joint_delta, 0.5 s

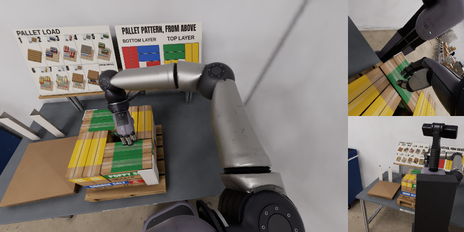R joints 107 20 72 86 -41 -94 -113, 401 8 342, 2 -1 -100, -99 12 -3, 13, tips 13 27 104, 18 53 106, 3 52 105, -11 53 102. Torso joints 783. Base. Head -23 53. Camera 120 -30 788, 56 -24 -80, -39 -92 0

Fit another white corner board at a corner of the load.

R478451494358506441435501t500500500i500501500m500500500r500500500
